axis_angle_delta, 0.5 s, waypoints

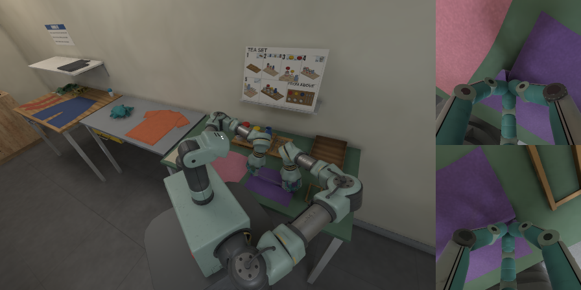R 469 50 41, 7 -13 -99, -46 -88 8, 3, tips 0 -11 147, 8 4 146, -8 4 147. L 372 232 43, -13 10 -99, 99 5 -13, 0, tips 0 8 143, 6 -4 142, -4 -1 139. Base. Camera -35 -350 892, 27 70 -66, 88 -46 -13

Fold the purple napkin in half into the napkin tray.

right position: 0.0 0.0 0.6; gripper: 0.0; thumb: 0.0 0.7 -0.2; index: -0.8 -0.4 -0.2; middle: 0.8 -0.5 -0.2
left position: 0.0 0.0 0.4; gripper: 2.6; thumb: 0.0 -2.3 -1.6; index: -2.7 1.6 -2.4; middle: 2.4 1.3 -2.1
base: 0.0 0.0 0.0
